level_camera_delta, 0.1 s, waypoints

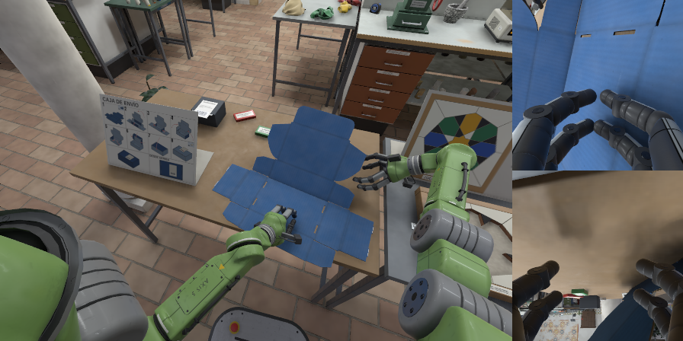R 380 634 491, -67 66 33, -46 -1 -89, 80, tips 18 -48 147, 18 48 146, -18 48 147, -18 -48 146. L 103 659 327, 51 59 62, -9 76 -65, 3, tips 18 9 146, 18 -9 147, -18 -10 147, -18 3 145. Base. Camera 684, 0 78 62, 100 0 0

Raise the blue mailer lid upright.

R446508526499501496499t500500500i500500500m500500500r500500500 L499515501500501500501t500500500i500500500m500501500r500524506 B500500500
